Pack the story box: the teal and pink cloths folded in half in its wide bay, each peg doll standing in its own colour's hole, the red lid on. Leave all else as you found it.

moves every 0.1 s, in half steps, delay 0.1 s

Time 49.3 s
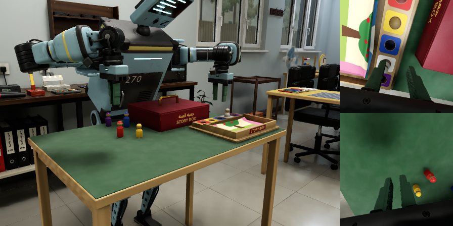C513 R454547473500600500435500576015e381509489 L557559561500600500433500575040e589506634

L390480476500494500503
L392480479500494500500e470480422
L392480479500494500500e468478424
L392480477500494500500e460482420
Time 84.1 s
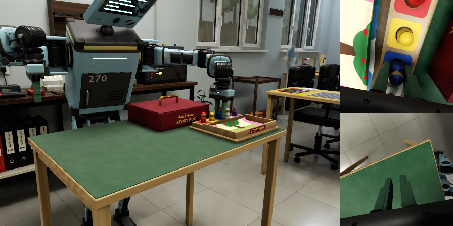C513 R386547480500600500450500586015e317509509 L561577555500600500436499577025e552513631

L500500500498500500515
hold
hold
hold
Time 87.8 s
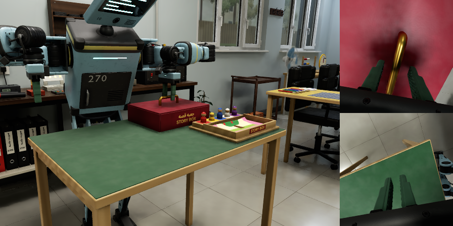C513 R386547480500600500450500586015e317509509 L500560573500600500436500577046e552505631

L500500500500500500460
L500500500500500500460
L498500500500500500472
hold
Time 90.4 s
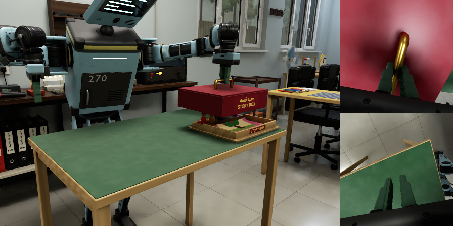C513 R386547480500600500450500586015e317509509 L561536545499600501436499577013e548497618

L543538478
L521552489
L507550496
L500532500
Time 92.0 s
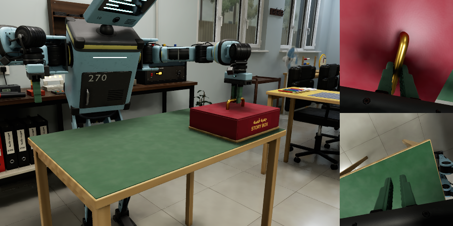C513 R386547480500600500450500586015e317508509 L574557538500600500436500577014e546506611

hold
hold
L500498500
hold
hold
hold
L500496500
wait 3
L500500500500500500530
hold
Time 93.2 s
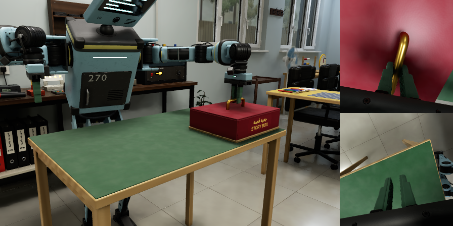C513 R386547480500600500450500586015e317508509 L574557538500600500436500577013e546506611

hold
hold
L500498500
L500476502
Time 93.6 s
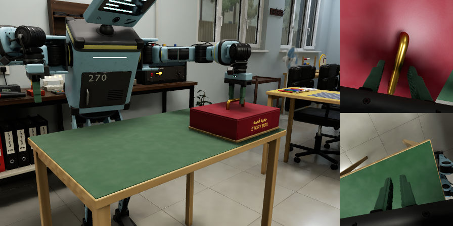C513 R386547480500600500450500586015e317508509 L574557538500600500436500577043e546506611

L497452503
L485438517
L470440536
L455456555
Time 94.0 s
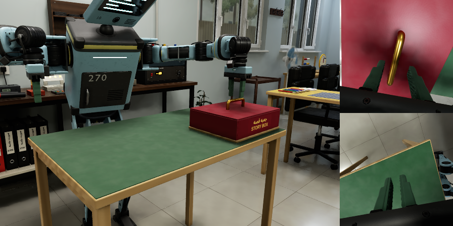C513 R386547480500600500450500586015e317508509 L573548540500600500436500577043e547503612

L446476567500500500500e524492584
L449488561
L459492549
L475496527
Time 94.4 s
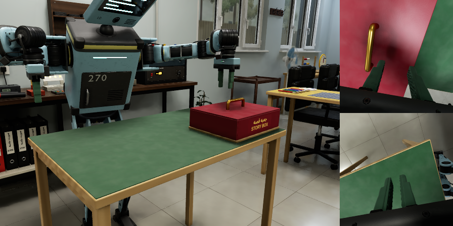C513 R386547480500600500450500586015e317509509 L563542552500600499436501577043e551501628

L491500510
hold
L500500500
hold
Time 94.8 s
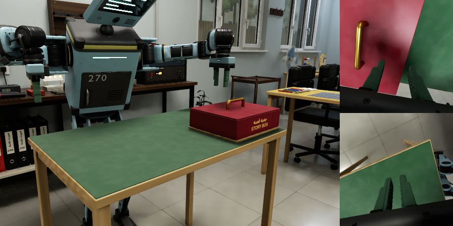C513 R386547480500600500450500586015e317509509 L559541556500600500436500577043e552501632

hold
hold
hold
hold
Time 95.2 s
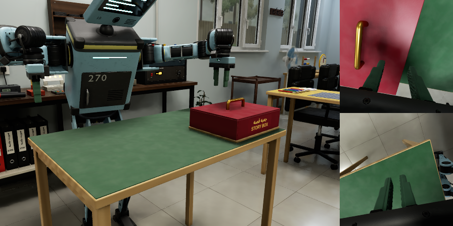C513 R386547480500600500450500586015e317509509 L559541556500600500436500577043e552501632

hold
hold
hold
hold
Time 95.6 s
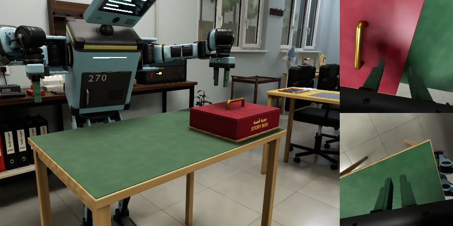C513 R386547480500600500450500586015e317509509 L559541556500600500436500577043e552501632

done
